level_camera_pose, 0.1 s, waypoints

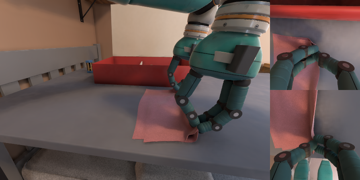R 114 135 181, -14 99 2, 98 14 -15, 0, tips 0 -4 142, 12 5 145, -12 5 144. L 144 134 371, -13 99 8, 98 14 -14, 0, tips 0 2 142, 12 -1 143, -12 -5 144. Base. Head 8 22. Camera 965, 0 37 93, 100 0 0
R529534295486599502598514485000t500500500i500500500m500500500 L536533343487599508598514486000t500500500i500500500m500500500 B500500500 E500500

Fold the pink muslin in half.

R529534295488599501598512485000t500515492i500487494m500487494 L537534342489599507598512485000t500485492i500509496m500512494 E502499
